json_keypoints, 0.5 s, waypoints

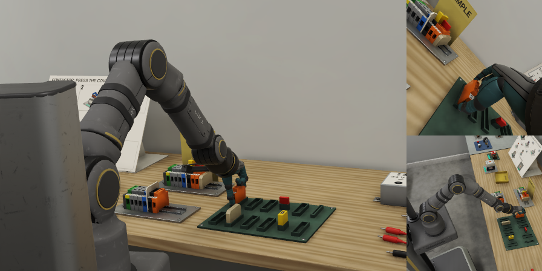R 625 -138 37, 27 -7 -96, 93 -25 28, 39, tips 13 3 104, 13 73 105, 5 36 62. Base. Camera -842 -444 555, 94 25 -24, 24 -97 -7
{"arm": {"points": [592.4, -129.2, 151.8, 597.7, -130.7, 28.3, 652.8, -145.3, 45.2], "thumb": [13.0, 2.8, 104.5], "index": [12.6, 73.3, 105.0], "middle": [5.4, 36.5, 62.0]}, "base": [0.0, 0.0, 0.000]}

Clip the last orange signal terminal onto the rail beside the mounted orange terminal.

{"arm": {"points": [591.5, -126.0, 169.5, 604.7, -129.7, 48.4, 643.8, -140.1, 60.4], "thumb": [14.0, 23.0, 103.4], "index": [14.7, 53.1, 103.0], "middle": [5.4, 36.5, 58.1]}, "base": [0.0, 0.1, 0.000]}
